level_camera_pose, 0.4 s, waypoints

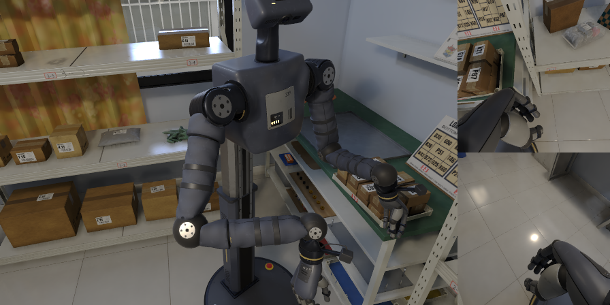R 224 774 482, 49 87 3, -67 40 -63, 14, tips 15 32 124, 21 61 125, 4 62 125, -12 62 122, -28 64 110. L 521 773 714, -15 87 -47, -78 -40 -49, 13, tips 15 -32 124, 21 -61 125, 4 -61 125, -13 -62 122, -27 -64 109. Base. Camera 940, -2 52 85, 100 4 0
R556694371549587503433540437014t500500500i500500500m500500500r500500500l500500500 L630693429485587453422460451013t500500500i500500500m500500500r500500500l500500500 B500500500

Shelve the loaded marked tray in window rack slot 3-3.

R556693371549587503433540437015 L630693429485587453422460451014t501499499m500499500 B515502651
